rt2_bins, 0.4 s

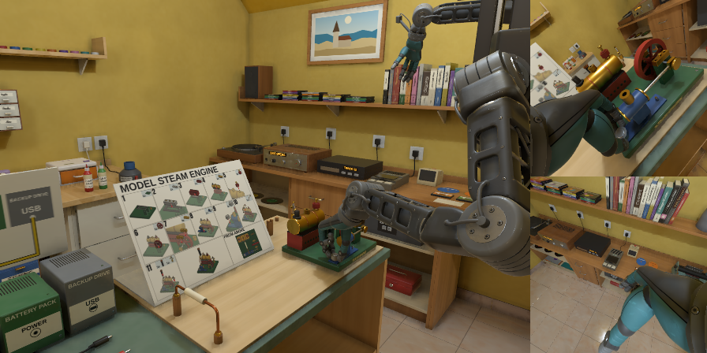R 492 -417 559, 36 33 -87, 4 -94 -34, 96, tips 15 -12 123, 21 106 124, 4 106 125, -13 107 122. L 354 258 51, 0 1 -100, -96 27 0, 19, tips 15 -26 125, 23 -61 126, 6 -59 125, -10 -43 56. Base. Camera -122 1103 503, 64 -73 -24, -75 -66 1

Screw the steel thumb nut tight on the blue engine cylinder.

0 128 128 128 128 128 128 0 128 128 128 128 128 128 128 128 128 128 128 128 128 128 128 128 128 128 158 128 131 128 128 121 128 128 118 128 128 129 134 128 128 128
